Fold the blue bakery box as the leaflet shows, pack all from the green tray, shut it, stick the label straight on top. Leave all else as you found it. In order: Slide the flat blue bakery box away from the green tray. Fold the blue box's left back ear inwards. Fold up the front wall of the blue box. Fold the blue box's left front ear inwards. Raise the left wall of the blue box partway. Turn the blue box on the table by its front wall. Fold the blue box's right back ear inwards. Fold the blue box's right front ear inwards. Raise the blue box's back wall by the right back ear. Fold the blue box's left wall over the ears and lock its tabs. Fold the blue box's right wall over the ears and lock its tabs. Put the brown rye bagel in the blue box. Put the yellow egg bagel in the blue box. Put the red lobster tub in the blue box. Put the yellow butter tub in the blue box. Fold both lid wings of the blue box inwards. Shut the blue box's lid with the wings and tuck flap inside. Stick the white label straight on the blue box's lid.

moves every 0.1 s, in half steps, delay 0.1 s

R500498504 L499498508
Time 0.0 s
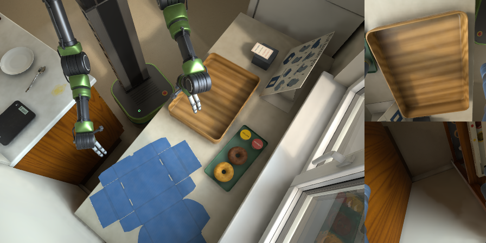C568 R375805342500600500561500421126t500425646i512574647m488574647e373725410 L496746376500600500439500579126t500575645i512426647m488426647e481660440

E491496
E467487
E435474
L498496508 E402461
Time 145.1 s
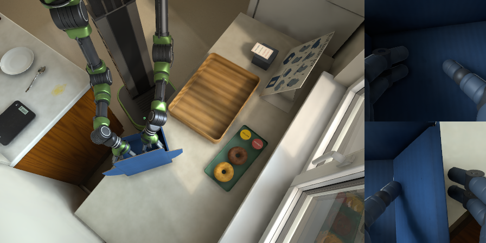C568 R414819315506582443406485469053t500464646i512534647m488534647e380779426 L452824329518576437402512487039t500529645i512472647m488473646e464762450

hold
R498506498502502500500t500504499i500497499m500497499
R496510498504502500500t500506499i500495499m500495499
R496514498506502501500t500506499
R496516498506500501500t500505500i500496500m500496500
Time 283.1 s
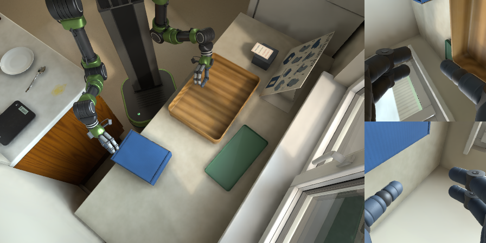C568 R406781326557547433552416485052t500465646i512534647m488534647e371781436 L516776415476532408546587519034t500526645i512476647m488475647e457784505

R495548511532528476500t500505500i500494500m500495500 L593512608506462516500t500497500i500503500m500503500
R495552511532528476500t500506500i500494500m500495500 L591514609504460515500t500498500i500501500m500501499
R496540509523520482500t500503500i500499500m500499500 L589516610501458513500t500497499i500502499m500503499
Rt500504499i500496499m500497499 L586520610499456512500t500499500i500499500m500501500
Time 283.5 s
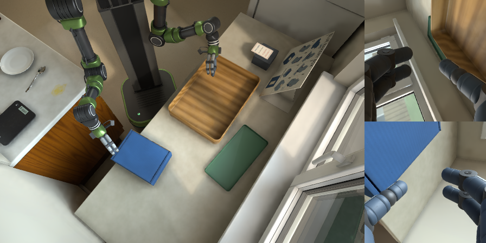C568 R406789327553552433536415462038t500471646i512526647m488527647e371781436 L531779433494534406533590530030t500525645i512477646m488477646e455784500

Rt500503500i500498500m500498500 L583522608497454510500m500500501
Rt500504499i500497499m500497500 L581526607497452510500t500501500i500499500m500499500
Rt500507498i500495499m500495499 L578526605496452509500t500500501
Rt500500501i500501500m500499500 L576528603494450508500t500499500m500501500
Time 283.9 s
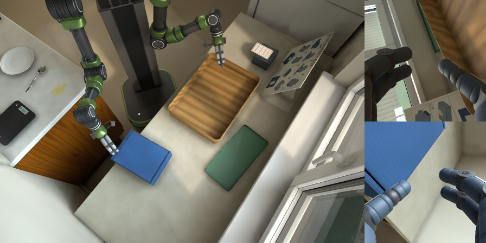C568 R405791328552553433532415458032t500475645i512524646m488525646e371781436 L545782450516533407518592535030t500524645i512477646m488477647e455784495

Rt500498500i500501500 L576530603494450508500t500499500
Rt500497501 L576534603496452509500m500500501
L579538603496452512500i500501500m500501500
L580540601496452512500i500499500
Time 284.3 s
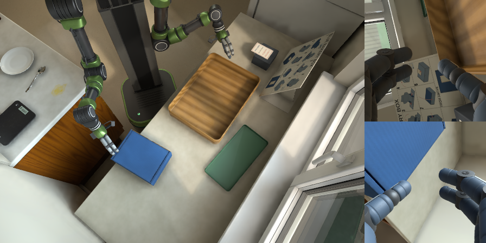C568 R405791328552553433532415458032t500475645i512524646m488524646e371781436 L558787467539531413504594535029t500524645i512477646m488477647e457784491

L582542602495452514500t500497499i500502500m500503499
L581544600493452513500t500499501m500501500
L582548598493452513500t500498499m500503499
L583550596493452513500t500500501m500500501
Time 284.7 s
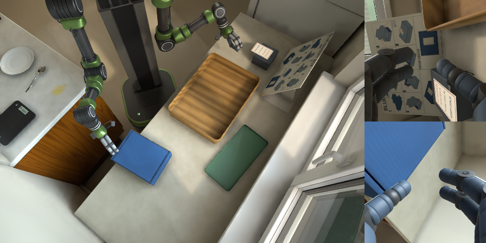C568 R405791328552553433532415458032t500475645i512524646m488524646e371781436 L572794484559532426488594531026t500522645i512478646m488479646e464785491

L585552595493454513500m500499500
L581550590493456510500m500499500
L560536565495468507500
hold
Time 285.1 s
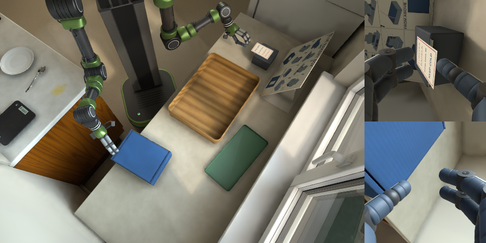C568 R405791328552553433532415458032t500475645i512524646m488524646e371781436 L587803499573533441475594522026t500522646i512479646m488479646e472785494

hold
hold
hold
hold
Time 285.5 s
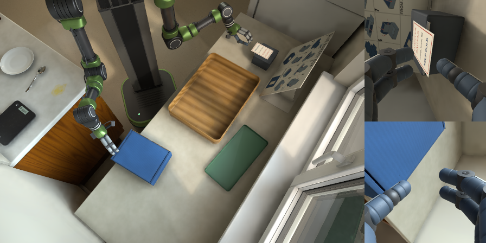C568 R405791328552553433532415458032t500475645i512524646m488524646e371781436 L589805502576534445473594520026t500522646i512479646m488479646e474785495

hold
hold
R496498502
L496498502
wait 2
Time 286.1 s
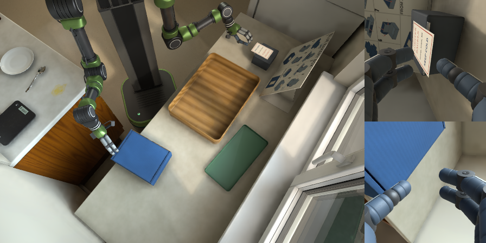C568 R405791328552553433532415458032t500475645i512524646m488524646e371781436 L589805502576534445473594520026t500522646i512479646m488479646e474785495

hold
hold
L525520496493500493500t500497499m500501500
L550536492487498483500t500494498i500503499m500503499
L562540483485498480500t500498499i500499500m500500501
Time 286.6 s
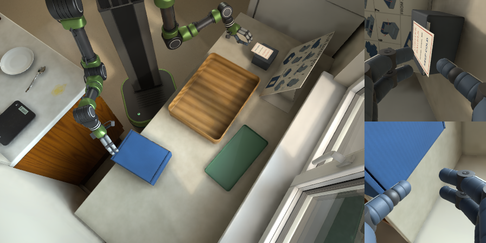C568 R405791328552553433532415458032t500475645i512524646m488524646e370781436 L590805502576533444473594520026t500522646i512479646m488479646e474785495

L555528478487498483500t500496499i500502500m500503500
L536516481493500490500t500501501i500501501
Lt500498500i500501500m500502499
Lt500494498i500505499m500505498
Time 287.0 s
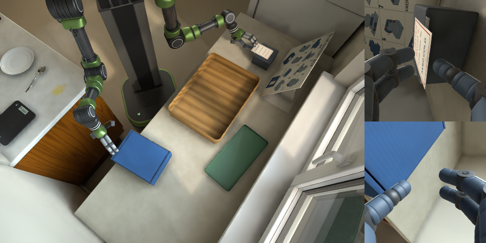C568 R405791328552553433532415458032t500475645i512524646m488524646e370781436 L599810498579522443482598512020t500518645i512480646m488481647e478785497

Lt500497500i500504500m500504500
L499498502t500497501m500503501
Li500503501m500502501
Lt500497501i500504501m500504501
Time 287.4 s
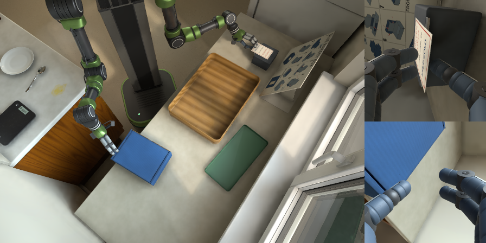C568 R405791328552553433532415458032t500475645i512524646m488524646e370781436 L600811498579521443483598512013t500514645i512484646m488485646e478785497

Lt500496500i500504500m500505500
Lt500495500i500505500m500505500
Lt500495500i500506500m500506500
Lt500495500m500505500
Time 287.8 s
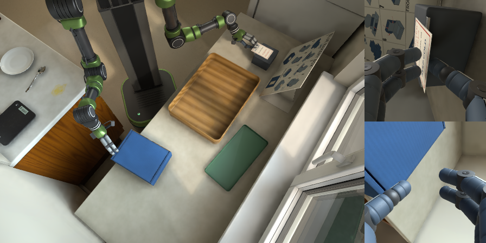C568 R405791328552553433532415458032t500475645i512524646m488524646e370781436 L600811498579521443483598512005t500511645i512488647m488489647e478785497

Lt500496500i500505500m500505500
Lt500499499i500501499m500502499
Lt500495497i500504497m500505497
Lt500490495i500507496m500508496
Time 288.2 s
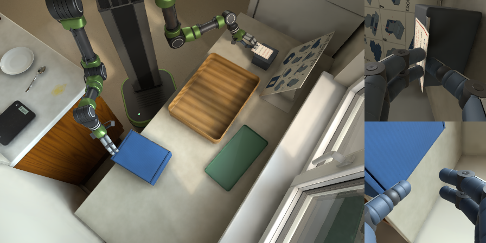C568 R405791328552553433532415458032t500475645i512524646m488524646e370781436 L600810498579521443483598512000t500508646i512492647m488492648e478785497

Lt500488494i500508497m500509496
hold
Li500508497
L494496505t500490495m500509496
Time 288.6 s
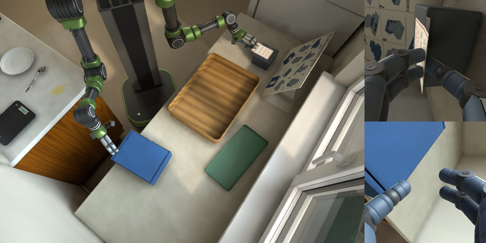C568 R405791328552553433532415458032t500475645i512524646m488524646e370781436 L600811498579521443483598512000t500506645i512492646m488493647e478785497

L486490510
L474474519502500501500
L459448530502500504500
L450420528504500505500m500509496
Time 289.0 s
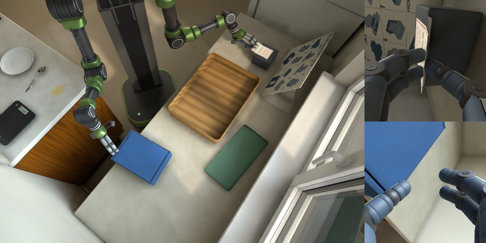C568 R405791328552553433532415458032t500475645i512524646m488524646e370781436 L599809498579521443483598512000t500505644i512493646m488493646e478785497

L448402514505500506500
L446394496507500507500
L445388478506500509500
L454406475
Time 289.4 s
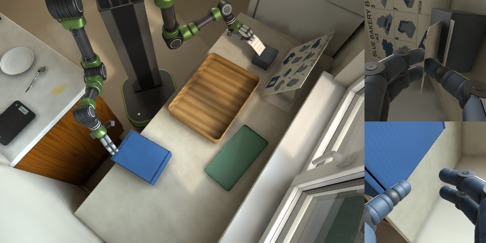C568 R405791328552553433532415458032t500475645i512524646m488524646e370781436 L591795502579526444479597515000t500505644i512493646m488493646e475785496

L470440481502500504500
hold
L494490498
hold
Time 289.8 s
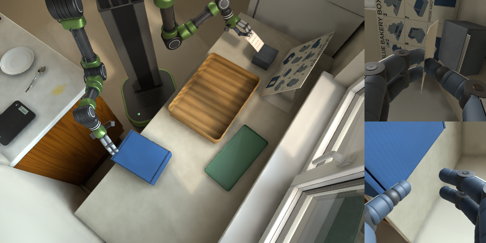C568 R405791328552553433532415458032t500475645i512524646m488524646e370781436 L585784498578529445476596517000t500505644i512493646m488493646e473785495

hold
L485490460500512500500
L468482418502522501500
L454476386503530502500
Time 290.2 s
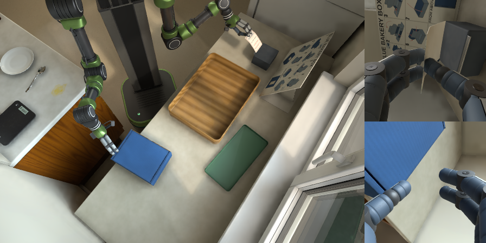C568 R405791328552553433532415458032t500475645i512524646m488524646e370781436 L584783497577529443476596517000t500505644i512493646m488493646e473785495

L449474375502532504500
L446474373502532501500t500492497
L446478373500532503500
L443480373502532501500
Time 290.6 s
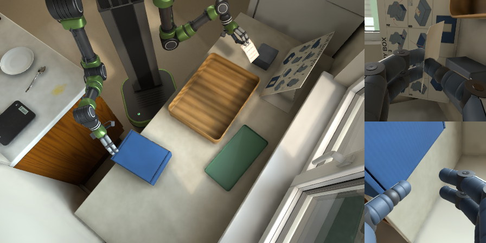C568 R405791328552553433532415458032t500475645i512524646m488524646e370781436 L577779477566532432478595523000t500505644i512493646m488493646e469785494

L439484375502534501500
L435490375500532500500
L433494376499532502500
L431496377499532502500
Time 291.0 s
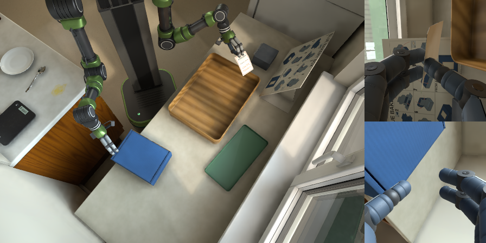C568 R405791328552553433532415458032t500475645i512524646m488524646e370781436 L567777455553533422482594528000t500506645i512493646m488493646e466785495

L428498380498532499500
L424498382498530499500
L422500383498530499500
L418498385500530500500
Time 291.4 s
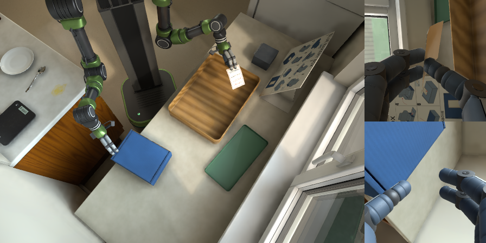C568 R405791328552553433532415458032t500475645i512524646m488524646e370781436 L555777434538533414487594530000t500506645i512493646m488493646e464785497

L415498388500530500500
L411498390499528502500
L410500392499528502500
L407500392499530502500
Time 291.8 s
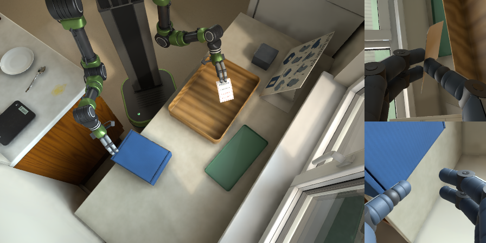C568 R405791328552553433532415458032t500475645i512524646m488524646e370781436 L541776415524533409492594532000t500506645i512493646m488493646e465785499

L405498395500530500500
L403498399498528499500
L399498401498528499500
L395500406500528500500
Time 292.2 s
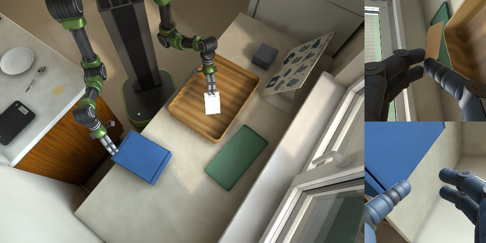C568 R405791328552553433532415458032t500475645i512524646m488524646e370781436 L525776397509533406497594533000t500506645i512493646m488493646e469785498

L391498408500528500500
L389498411500528500500
L388498413499528502500
L386500416499528502500
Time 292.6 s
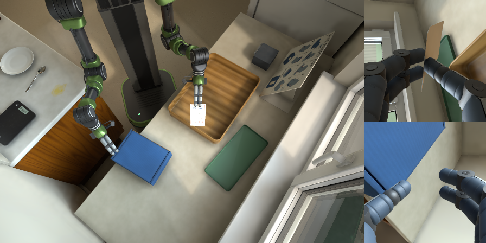C568 R405791328552553433532415458032t500475645i512524646m488524646e370781436 L507777381495533406502594533000t500506645i512493646m488493646e473785493

L386502419500528500500
L384502422500528500500
L381504425500528500500
L376508429500528500500
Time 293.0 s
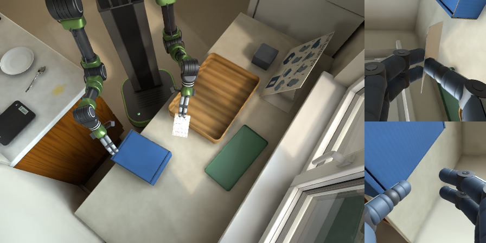C568 R405791328552553433532415458032t500475645i512524646m488524646e370781436 L488777367480533408507594532000t500506645i512493646m488493646e476785485

L376510433500528500500
L373510437502528501500
L375512438503528500500
L381516440503526500500
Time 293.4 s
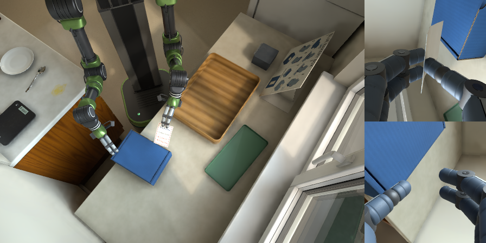C568 R405791328552553433532415458032t500475645i512524646m488524646e370781436 L468779356466533412512594531000t500506645i512493646m488493646e475783475

L394522442501522498500
L415534444501516498500
L434546448501510498500
L450556450
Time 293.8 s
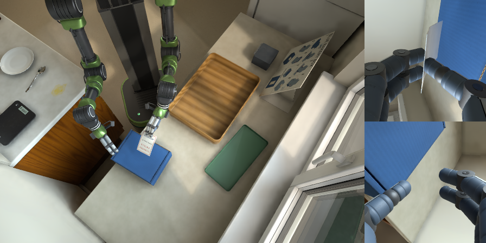C568 R405791328552553433532415458032t500475645i512524646m488524646e370781436 L449783345455535418517594530000t500506645i512493646m488493646e472781466

L464558454503502500500
L478542469
L489524485
hold
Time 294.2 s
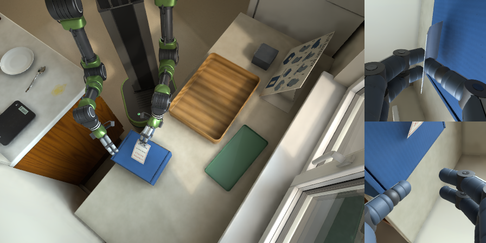C568 R405791328552553433532415458032t500475645i512524646m488524646e370781436 L442792337453536419518593531000t500506645i512493646m488493646e470779460

hold
Li500509496m500510495
hold
hold
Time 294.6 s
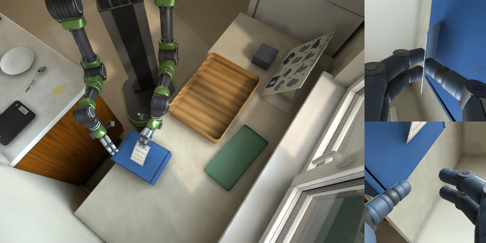C568 R405791328552553433532415458032t500475645i512524646m488524646e370781436 L441793337453536419518593531000t500506645i512493646m488493646e470779460

hold
L503498502
hold
hold
hold
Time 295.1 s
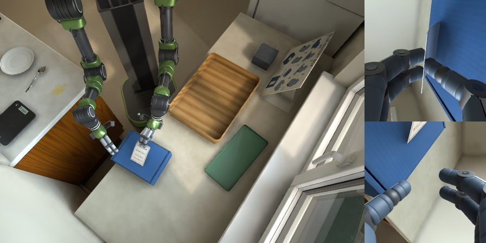C568 R405791328552553433532415458032t500475645i512524646m488524646e370781436 L442793337453536419518593531000t500506645i512493646m488493646e470779460

R536498481506494495500 L500506500505502496500
R571498460511490488500 L498516499512502494500
R598498442514486483500 L495522497517502490500
R606500438517484483500 L496526495518500488500
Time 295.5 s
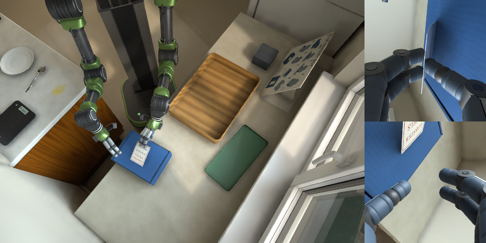C568 R412791324557553437530415456032t500475645i512524646m488524646e372780432 L442794337454540421520592535000t500506645i512493646m488493646e470778458

R603502441516484482500 L496524495518500488500
R597504446514486483500 L495524497518500488500
R579514458510490490500 L496516499513500492500
R562520468505494493500 L499508502
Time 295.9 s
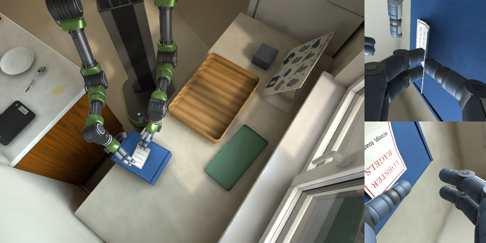C568 R428792314567552447526417451032t500475645i512524646m488524646e377773418 L441799335456551426526586544000t500506645i512493646m488493646e469776454

R539520483
R520510492
hold
hold
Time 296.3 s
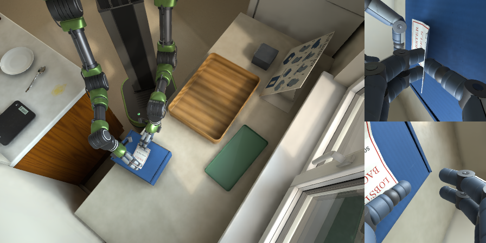C568 R435795311569552449526417450032t500475645i512524646m488524646e380770412 L441800335457553427527585546000t500506645i512493646m488493646e468775452

hold
R499512502
R499528502
R499540502
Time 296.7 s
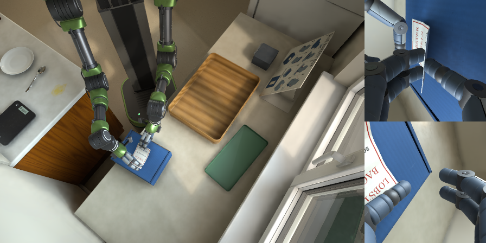C568 R435796310569552449526417451032t500475645i512524646m488524646e380770412 L441800335457553427527585546000t500506645i512493646m488493646e468775452

R502540501
R500528503
R500516503 Lm500509497
hold
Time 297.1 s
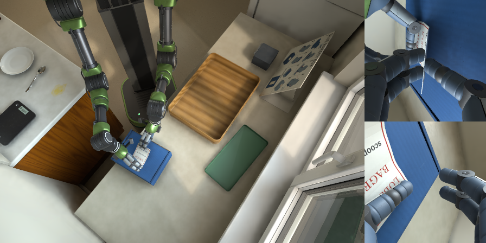C568 R435801310569551449526417451030t500477645i512524646m488524646e380770413 L441800335457553427527585546000t500506645i512493646m488493646e468775452

Rt500496501
Rt500495501
Rt500494501
Rt500493501 Lt500496498i500505498m500504498
Lt500499500i500501500m500501500
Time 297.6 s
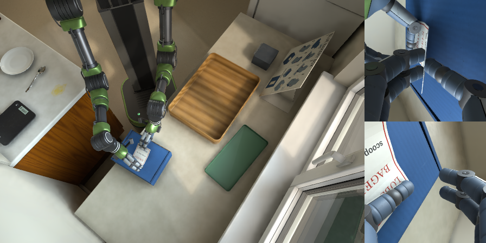C568 R435801310568552449526417450029t500478645i512524646m488524646e380770413 L441800335457553427527585546000t500506645i512493646m488494647e468775452

Rt500492501 Lt500502500i500498500m500498500
Rt500491501 Lt500503500i500497500m500497500
Lt500504500i500496500m500496500
Rt500490502 Lt500506500i500496500m500495500
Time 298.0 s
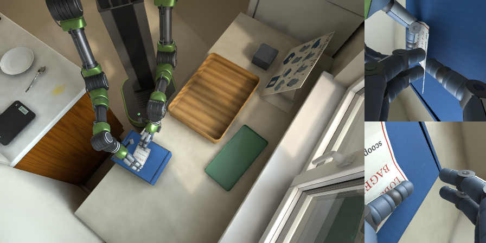C568 R435801310568552449526417450029t500477645i512524646m488524646e380770413 L441800336457553427527585546000t500508645i512491646m488492647e468775452

Rt500490502 Lt500506500
Lt500506500i500498500
Rt500489502 Lt500505500
Lm500499500
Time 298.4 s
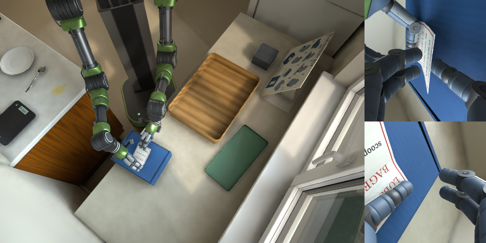C568 R435801310569552449526417450030t500477645i512524646m488524646e380770413 L441800336457553427527585546009t500514645i512488646m488488647e468775452

Rt500488502 L503498507t500501501
L508498516
Rt500487502 L514498525
L518496533t500498499
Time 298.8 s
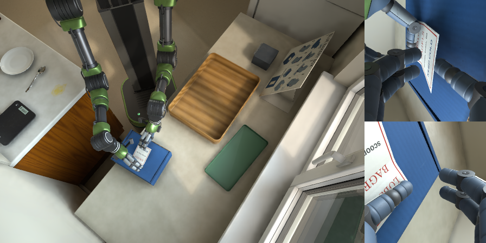C568 R435801310569552449526417451030t500477645i512524646m488524646e380770413 L441800336457553427527585545014t500518646i512487646m488487647e468775453

Rt500486502 L520496537t500497499
Rt500486503 L520496537
L518496530t500497499
Lt500497499
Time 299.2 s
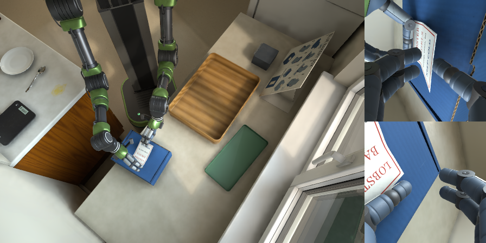C568 R435801310569552449526417451031t500475645i512524646m488524646e380770413 L444799341457553427527585546012t500516646i512487646m488487647e470778457

hold
Rt500486502
hold
hold
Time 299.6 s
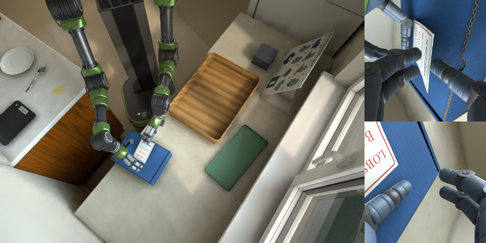C568 R435801310569551449526417451032t500475645i512524646m488524646e380770413 L445799343457553427527585546009t500513645i512487646m488487647e470778459

hold
Rt500485502 Lt500501501
L500502500
hold
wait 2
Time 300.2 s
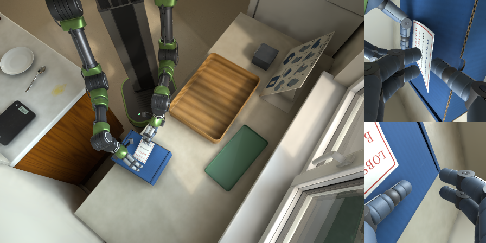C568 R435801310569551449526417451032t500475645i512524646m488524646e380770413 L445799343457553427527585546010t500514646i512487646m488487647e470778459

R500490503 L501500498
R500470503t500484502 L503500495
R502468504 L499498487
R505474506t500491501 L493498483
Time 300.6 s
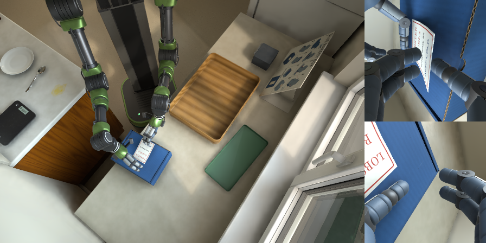C568 R435799310569552449526417451038t500469647i512524646m488524646e380770413 L445800343457553427527585546010t500514646i512487646m488487647e470778459

R508482506t500498500 L488498479
R509486504t500510499 L486498478t500500499
R509490501t500513498 L485500477
R509492501t500512498 L486500478
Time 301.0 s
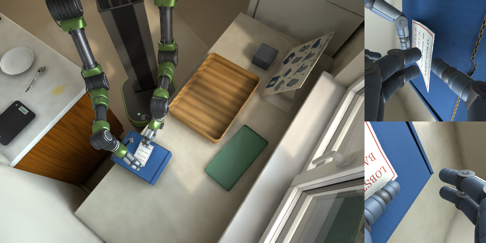C568 R436796311569552449526417451045t500462647i512524646m488524646e380770412 L444800339457553427527585546010t500514646i512487646m488487647e469777456

L490498483
hold
L498498499
hold
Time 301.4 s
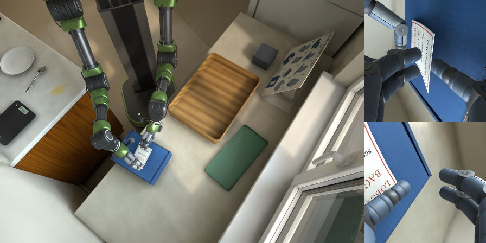C568 R437795310569552449526417451033t500474645i512524646m488524646e381769412 L442800336457553427527585546010t500514645i512487646m488487647e469776453

Lt500501501
hold
R499498502 L500500503500502500500
R498498503 L499502504
